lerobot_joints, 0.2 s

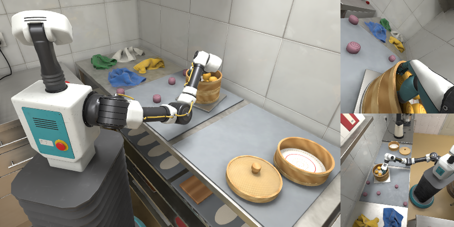R joints 55 34 74 60 -90 -45, 623 -396 143, 25 6 -97, 70 67 22, 44, tips 15 16 124, 24 74 125, 7 77 125, -10 42 58, -21 41 53. Torso joints 378. Base. Camera -572 -506 759, 80 17 -58, 21 -98 1
{"j1.pos": 54.7, "j2.pos": 34.0, "j3.pos": 73.5, "j4.pos": 60.0, "j5.pos": -90.2, "j6.pos": -44.6, "grip.pos": 46, "thumb_x.pos": 14.7, "thumb_y.pos": 16.0, "thumb_z.pos": 124.5, "index_x.pos": 24.2, "index_y.pos": 73.5, "index_z.pos": 125.4, "middle_x.pos": 6.6, "middle_y.pos": 76.9, "middle_z.pos": 125.2, "ring_x.pos": -10.1, "ring_y.pos": 42.0, "ring_z.pos": 58.4, "little_x.pos": -21.5, "little_y.pos": 40.8, "little_z.pos": 53.4, "t1.pos": 378.1, "forward.pos": 0.0, "left.pos": 0.0, "turn_left.pos": 0.0}

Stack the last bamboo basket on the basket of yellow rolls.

{"j1.pos": 55.0, "j2.pos": 34.0, "j3.pos": 73.2, "j4.pos": 60.0, "j5.pos": -90.3, "j6.pos": -44.7, "grip.pos": 57, "thumb_x.pos": 14.7, "thumb_y.pos": 11.3, "thumb_z.pos": 124.4, "index_x.pos": 24.2, "index_y.pos": 80.4, "index_z.pos": 125.3, "middle_x.pos": 6.6, "middle_y.pos": 81.4, "middle_z.pos": 125.2, "ring_x.pos": -10.1, "ring_y.pos": 41.0, "ring_z.pos": 63.1, "little_x.pos": -21.4, "little_y.pos": 40.8, "little_z.pos": 56.4, "t1.pos": 378.1, "forward.pos": -0.1, "left.pos": -0.1, "turn_left.pos": 0.0}
